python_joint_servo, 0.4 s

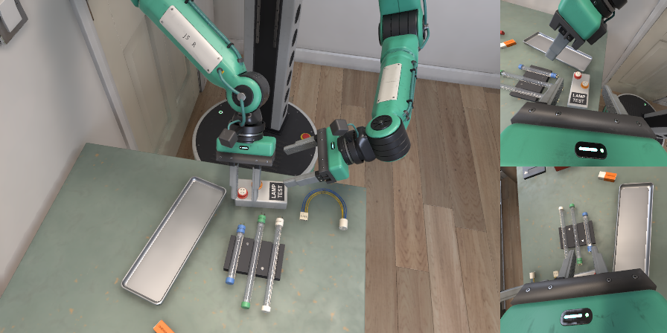R joints 74 -12 -116 57 51 -48 -93, 671 197 139, 53 17 -83, 18 -98 -9, 32. L joints 9 24 0 86 80 -80 102, 571 265 140, 25 -81 -53, -96 -29 0, 77. Torso joints 841. Camera 1061 342 824, -55 -19 -82, -35 94 2
right.servo_j([1.291, -0.213, -2.032, 0.987, 0.884, -0.835, -1.632])
right.gripper.move(0.032)
left.servo_j([0.153, 0.419, -0.003, 1.492, 1.397, -1.388, 1.777])
left.gripper.move(0.077)
torso.move(0.841)

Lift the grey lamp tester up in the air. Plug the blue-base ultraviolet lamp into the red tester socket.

right.servo_j([1.297, -0.209, -2.028, 0.997, 0.885, -0.840, -1.631])
left.servo_j([0.153, 0.419, 0.000, 1.501, 1.396, -1.393, 1.785])
torso.move(0.798)
